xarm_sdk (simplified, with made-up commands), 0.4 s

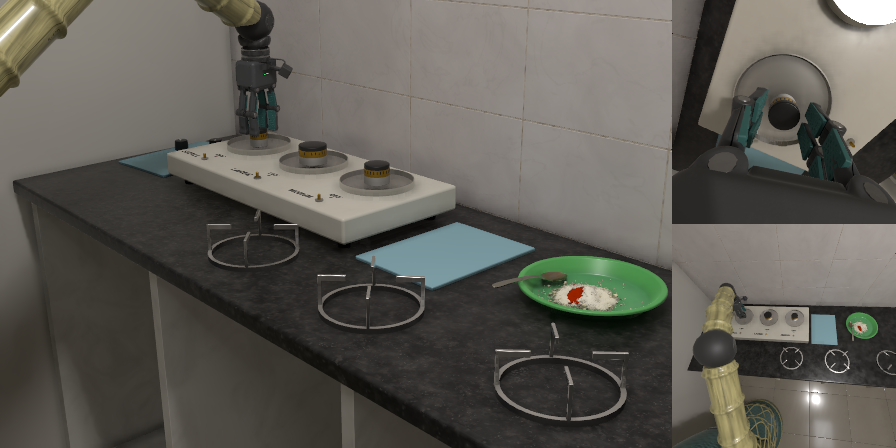R 919 -99 123, -1 0 -100, -100 -10 0, 52. Base. Camera -443 -1576 597, 69 64 -34, 67 -74 -2
arm.set_servo_cartesian([919.1, -98.7, 123.0, 179.7, 0.3, -84.5])
arm.set_gripper_position(391)
base.move(0.0, 0.0, 0.0)

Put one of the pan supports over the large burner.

arm.set_servo_cartesian([910.9, -108.7, 148.7, 179.7, 0.3, -83.5])
arm.set_gripper_position(149)
